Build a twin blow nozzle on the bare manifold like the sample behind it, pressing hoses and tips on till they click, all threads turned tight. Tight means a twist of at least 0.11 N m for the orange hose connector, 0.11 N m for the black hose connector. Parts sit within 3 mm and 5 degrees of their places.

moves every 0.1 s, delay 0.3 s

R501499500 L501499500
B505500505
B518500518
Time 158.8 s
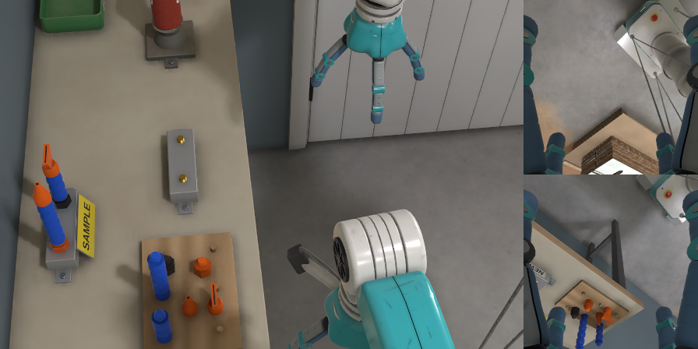C554 R537715453500600500508500400126t500427623i572500623m500572623r428500623e578674511 L526714349501600500492500600126t500573623i573500623m500427623r427500623e549667280

B534501535
R495500497 L495501497 B544502546
B546501551
B540502543
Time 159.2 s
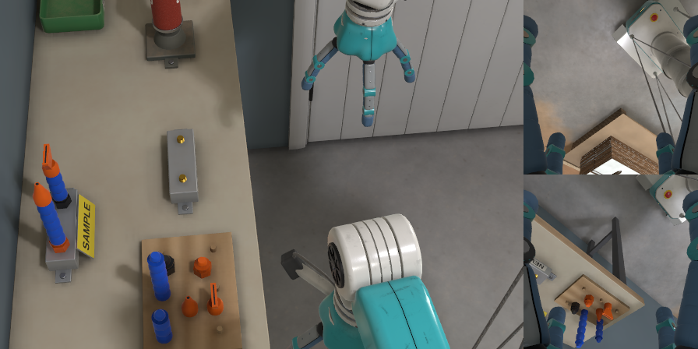C554 R530715450499600500511500401126t500427623i572500623m500572623r428500623e573674510 L523713346500600500489500599126t500573623i573500623m500427623r427500623e547667279

B527503523
hold
R505497503 L505497503
hold
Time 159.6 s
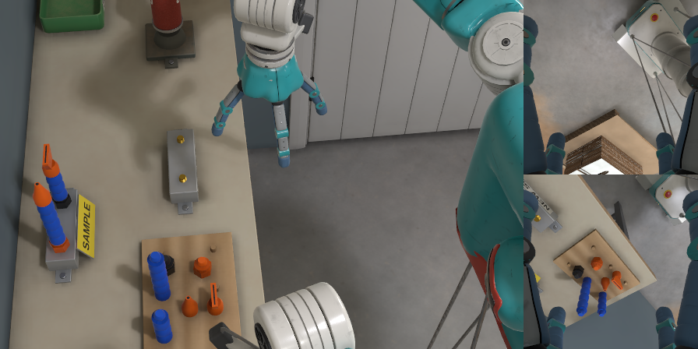C554 R502715434500600500525500403126t500427623i572500623m500572623r428500623e534675499 L509714330501600501476500597126t500573623i573500623m500427623r427500623e543667266

hold
hold
L500499500
hold
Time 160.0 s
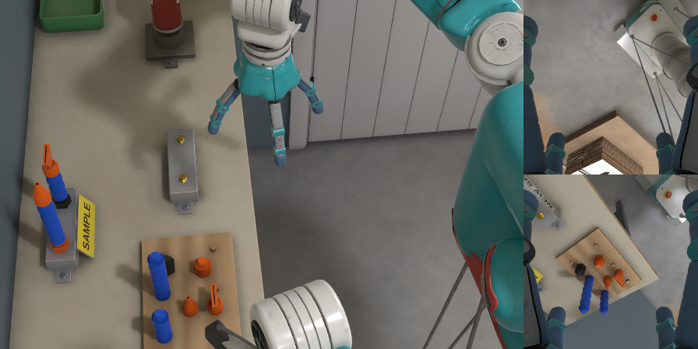C554 R500714434499600500525500403126t500427623i572500623m500572623r428500623e531674498 L507713330500600500476500597126t500573623i573500623m500427623r427500623e540667266

hold
hold
hold
R499499499500497500500t500506500i494500500m500494500r506500500 B500500500
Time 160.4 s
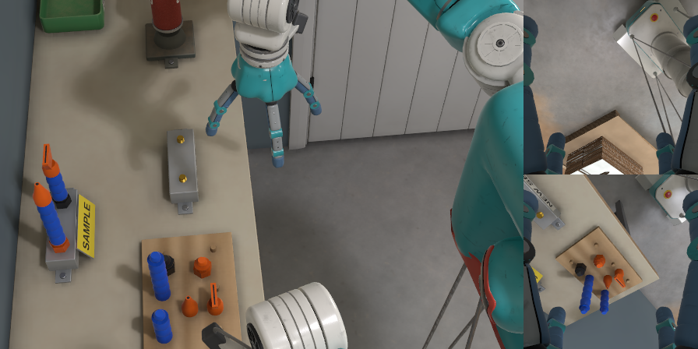C554 R500715434500600500525500403126t500427623i572500623m500572623r428500623e531674498 L507714330501600501475500597126t500573623i573500623m500427623r427500623e540667266

R498500496500493500500t500512500i488500500m500488500r512500500
R495504493500486500500t500511500i489500500m500489500r511500500
R491509489500479500500t500509499i490500499m500490499r510500499
R487514486500471500500t500506500i490500500m500490500r510500500
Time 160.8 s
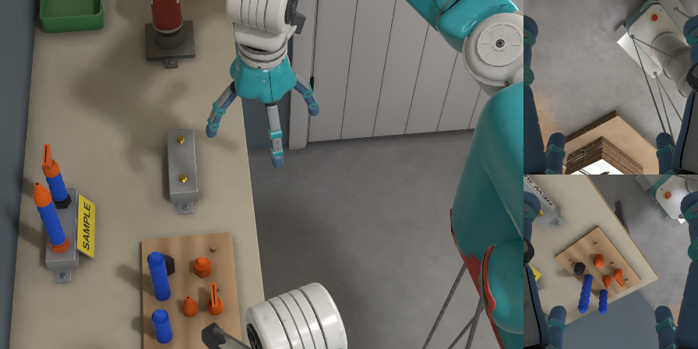C554 R499715433500600500528500404124t500431624i569500624m500569624r431500624e531675498 L507714330501600501475500597126t500573623i573500623m500427623r427500623e540667266

R485518483500464500500t500505500i489500500m500489500r511500500
R483522481500457500500t500505500i488500500m500488500r512500500
R481524479500453501500t500506500i489500500m500489500r511500500
R481525479499450501500t500508500i489500500m500489500r511500500
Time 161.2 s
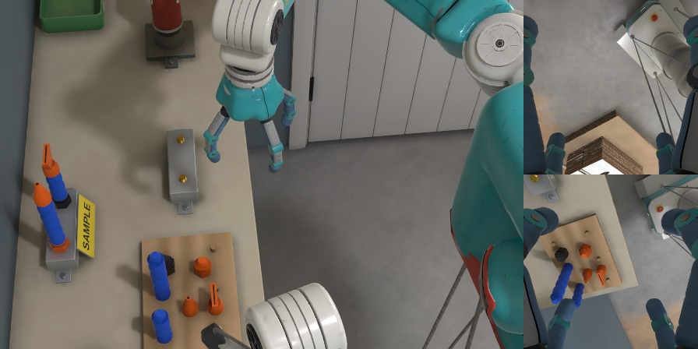C554 R495720428500600500560500420098t500443623i555500623m500555623r445500623e525680494 L507714330501600501475500597126t500573623i573500623m500427623r427500623e540667266

R481525479499448500500t500508500i488500500m500488500r512500500
R482525480500449500500t500509500i489500500m500489500r511500500
R483524481500450501500t500508500i495500500m500495500r505500500
R486521483499454501500t500512500i495500500m500495500r505500500
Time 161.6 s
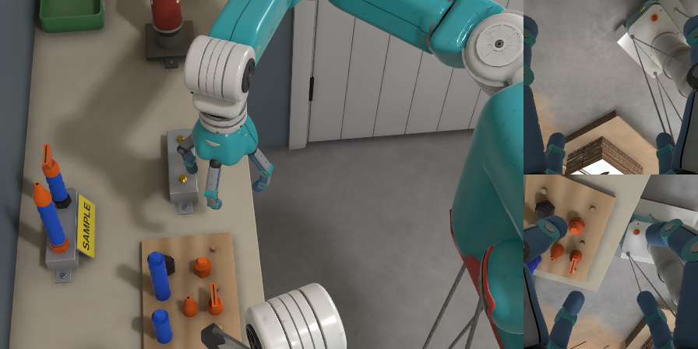C554 R486731419500600500598500478077t500451623i542500623m500542623r458500623e516689485 L507714330501600501475500597126t500573623i573500623m500427623r427500623e540667266

R489517486499460500500t500503500i494500499m500494499r506500499
R491514489500467500500t500514496i476500491m500476491r524500491
R493511492500474501500t500504499i497500499m500497499r503500499
R496507495500483501500t500515496i485500494m500485494r515500494
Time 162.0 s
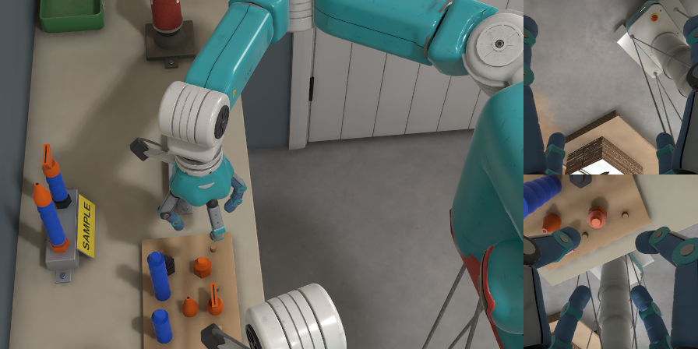C554 R479741411500600500589500546057t500463623i533500623m500533624r467500623e511696477 L507714330501600501475500597126t500573623i573500623m500427623r427500623e540667266

R499504498500490500500t500499502i511500504m500511504r489500504
Rt500497502
hold
Ri506500501m500506501r494500501
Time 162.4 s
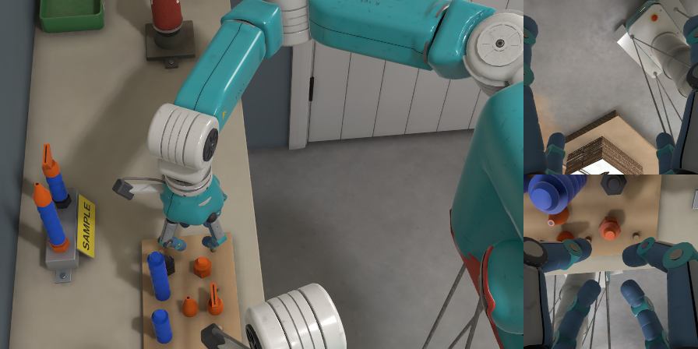C554 R476746408500600500568500573031t500474621i519500619m500519619r481500619e509699473 L507714330501600501475500597126t500573623i573500623m500427623r427500623e540667266

hold
hold
hold
R501498500
R501497500
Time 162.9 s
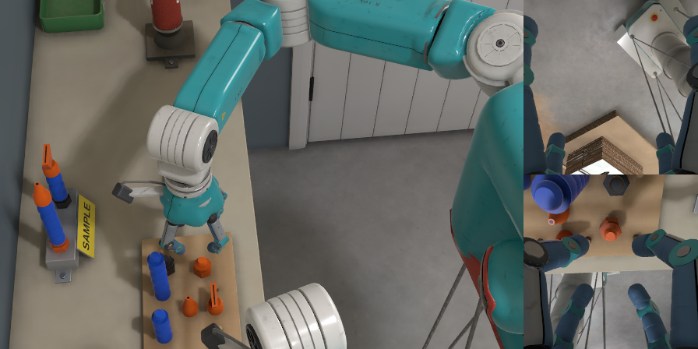C554 R476746408500600500567500574049t500469623i531500623m500531623r469500623e509699472 L507714330501600501475500597126t500573623i573500623m500427623r427500623e540667266

hold
hold
hold
R502503501500499501500t500502500i498500500m500498500r502500500
R502508501t500506498i492500498m500491498r508500498
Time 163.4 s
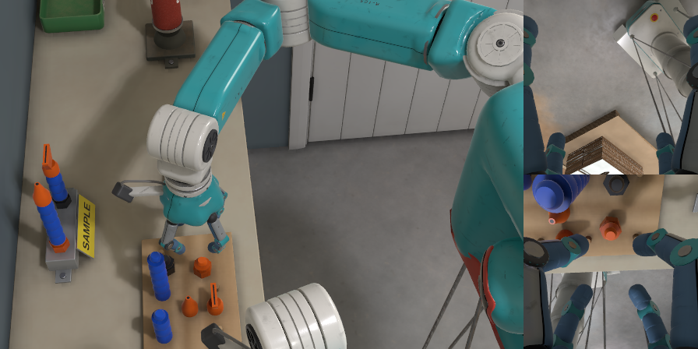C554 R476746408500600500567500574050t500468623i532500623m500532623r468500623e508699472 L507714330501600501475500597126t500573623i573500623m500427623r427500623e540667266

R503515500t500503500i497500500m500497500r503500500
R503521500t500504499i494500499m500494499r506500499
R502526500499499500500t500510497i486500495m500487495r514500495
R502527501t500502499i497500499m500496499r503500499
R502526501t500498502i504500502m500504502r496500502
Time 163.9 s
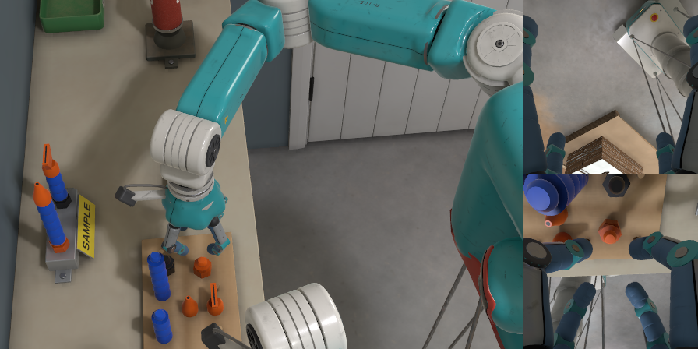C554 R476750408500600500566500575041t500472622i527500622m500527622r473500622e509701473 L507714330501600501475500597126t500573623i573500623m500427623r427500623e540667266

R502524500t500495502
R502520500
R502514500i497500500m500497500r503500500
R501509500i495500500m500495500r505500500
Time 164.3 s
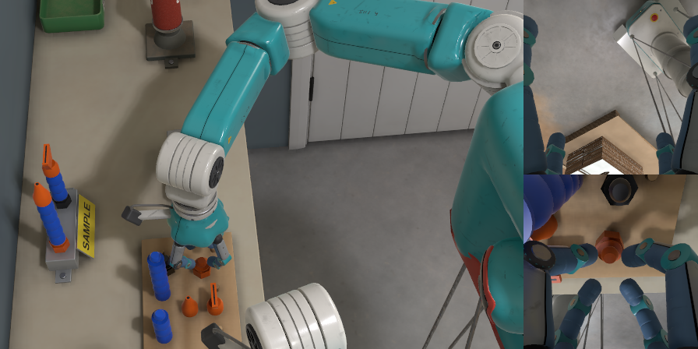C554 R477761408500600499566501575032t500476622i522500621m500522621r478500621e511706473 L507714330501600501475500597126t500573623i573500623m500427623r427500623e540667266

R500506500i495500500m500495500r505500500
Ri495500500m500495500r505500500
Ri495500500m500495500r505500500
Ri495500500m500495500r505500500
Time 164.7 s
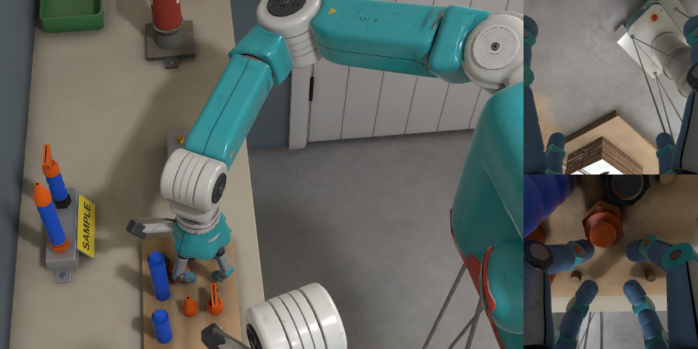C554 R477769408500600499566501575036t500474623i524500623m500524623r476500623e511710472 L507714330501600501475500597126t500573623i573500623m500427623r427500623e540667266

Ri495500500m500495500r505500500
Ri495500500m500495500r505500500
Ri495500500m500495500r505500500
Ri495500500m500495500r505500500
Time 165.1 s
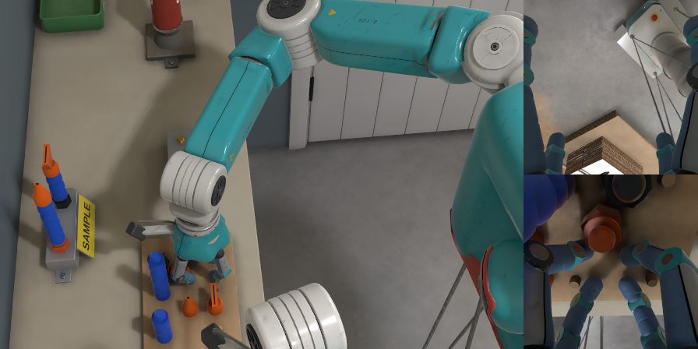C554 R477770408500600499566501575031t500474623i518500623m500518623r482500623e511710472 L507714330501600501475500597126t500573623i573500623m500427623r427500623e540667266

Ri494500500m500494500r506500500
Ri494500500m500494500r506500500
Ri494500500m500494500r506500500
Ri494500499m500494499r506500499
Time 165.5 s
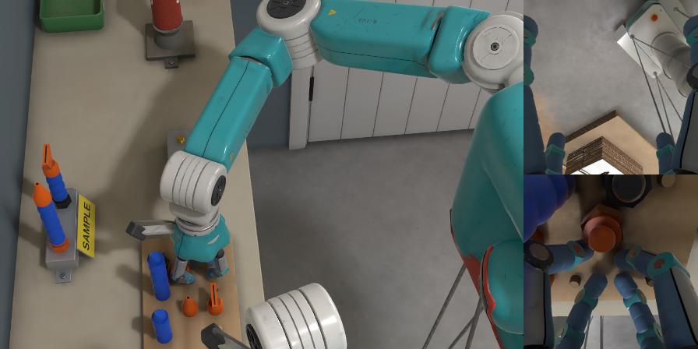C554 R477769408500600499566501575025t500474623i513500623m500513624r487500623e511710472 L507714330501600501475500597126t500573623i573500623m500427623r427500623e540667266

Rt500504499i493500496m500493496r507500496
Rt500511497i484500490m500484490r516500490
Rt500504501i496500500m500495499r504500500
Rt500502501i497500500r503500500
